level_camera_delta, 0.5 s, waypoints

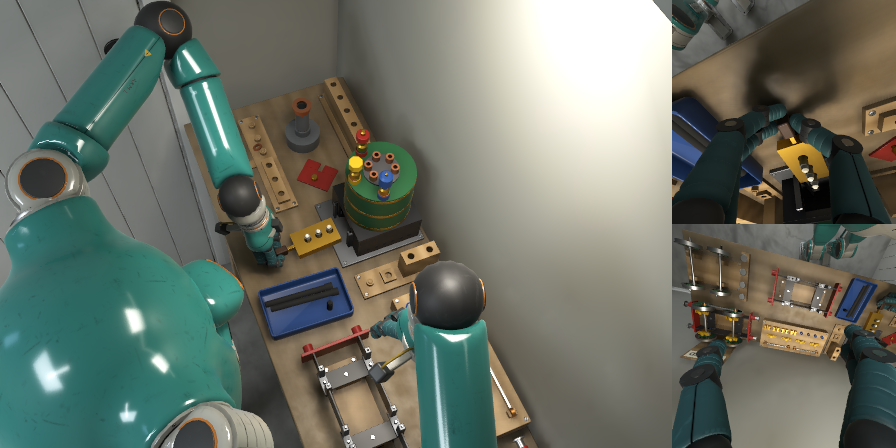R 124 873 273, 1 100 0, -61 1 80, 126, tips 0 -75 146, 12 74 147, -12 74 147. L -97 1258 635, 20 98 5, 7 -7 100, 7, tips 0 15 146, 12 -6 146, -12 -13 146. Base. Camera 1277, 2 87 48, 100 -2 0

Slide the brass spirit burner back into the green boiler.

R500500500i500500500m500500500 L500502501500500500493t500490496i500504497m500509497
